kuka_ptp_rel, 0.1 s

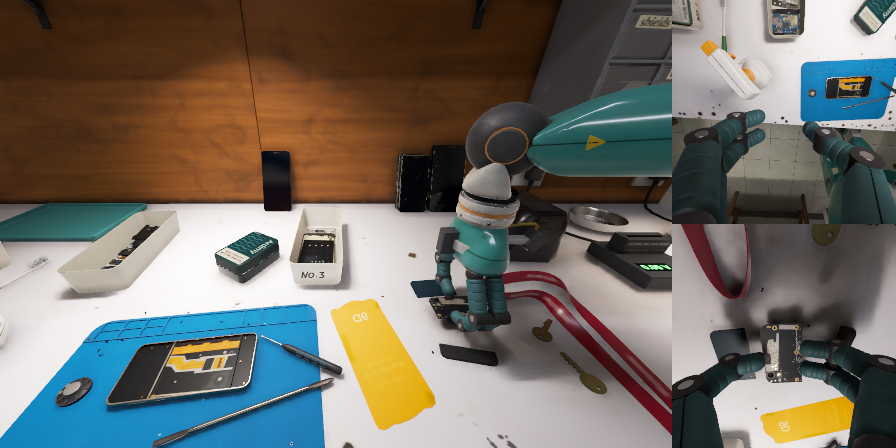R joints 65 49 -66 96 -111 81 56, 457 -178 766, -1 -1 -100, -100 -5 1, 32, tips 0 -27 129, 12 23 130, -12 23 131. L joints 78 102 -55 117 -73 91 -52, 372 385 1045, 0 0 -100, 1 -100 0, 39, tips 0 29 145, 12 -28 146, -12 -28 147. Torso joints 470. Base. Head -1 29. Camera 199 -1 1047, 88 -1 -48, -1 -100 0

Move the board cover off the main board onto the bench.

R: PTP_REL {A1 1.40, A2 -1.88, A3 0.10, A4 -2.55, A5 0.48, A6 0.66, A7 -0.60}
R: GRIP(17.5)
L: PTP_REL {A1 -0.06, A2 -0.01, A3 -0.03, A4 -0.12, A5 -0.02, A6 -0.04, A7 -0.13}
L: GRIP(39.9)
